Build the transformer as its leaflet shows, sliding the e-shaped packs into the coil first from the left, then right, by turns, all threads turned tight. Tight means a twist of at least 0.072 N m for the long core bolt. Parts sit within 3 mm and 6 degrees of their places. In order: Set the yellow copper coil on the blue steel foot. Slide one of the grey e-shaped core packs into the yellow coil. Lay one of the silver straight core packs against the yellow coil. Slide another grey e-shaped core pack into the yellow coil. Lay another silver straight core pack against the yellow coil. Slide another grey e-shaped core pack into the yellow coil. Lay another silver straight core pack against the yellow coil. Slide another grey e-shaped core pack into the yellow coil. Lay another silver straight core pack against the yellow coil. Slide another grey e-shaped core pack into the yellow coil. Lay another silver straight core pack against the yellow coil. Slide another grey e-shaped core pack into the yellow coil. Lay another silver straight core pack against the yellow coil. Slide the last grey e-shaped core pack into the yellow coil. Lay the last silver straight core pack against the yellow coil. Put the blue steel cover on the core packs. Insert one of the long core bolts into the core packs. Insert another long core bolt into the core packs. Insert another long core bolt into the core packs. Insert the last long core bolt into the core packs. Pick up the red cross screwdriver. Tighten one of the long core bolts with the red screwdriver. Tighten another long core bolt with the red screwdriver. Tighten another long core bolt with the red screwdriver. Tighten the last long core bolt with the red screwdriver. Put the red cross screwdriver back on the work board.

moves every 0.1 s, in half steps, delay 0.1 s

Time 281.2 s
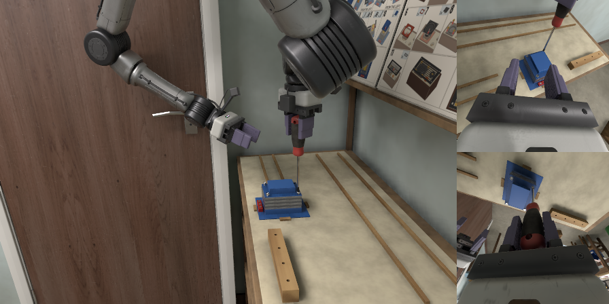C520 R541566454500600500572500430033e537508374 L515577482582536456453500412045e414509512

R500500500500382500500
R502500500500382500500e545458510
R500498502500382500500
R500498502500382500500
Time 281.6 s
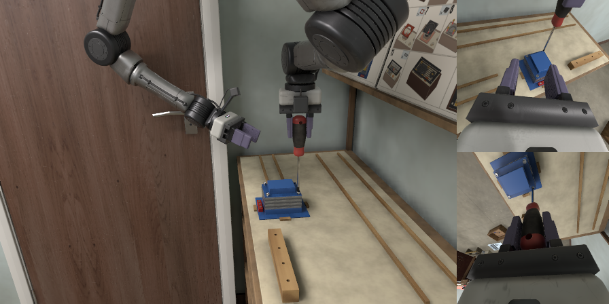C520 R541566454500600500600500508033e546499376 L515577482582536456453500412045e414509513

R498500502500382500500
R500500500500382500500
R500498500500382502500e531456521
R500498500500382502500
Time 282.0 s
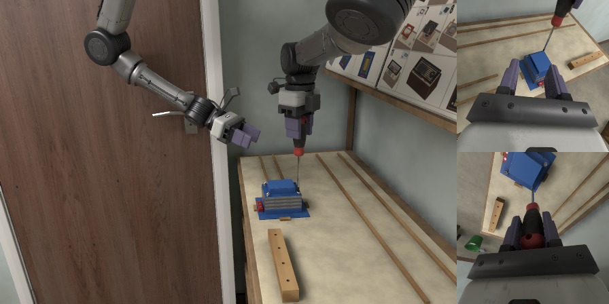C520 R541566455500600500559500581033e552491379 L515577482582536456453500412045e414509513

R500500500500382500500
R498500500502382500500
R498498502500382500500
R498498500500382500500e518458527
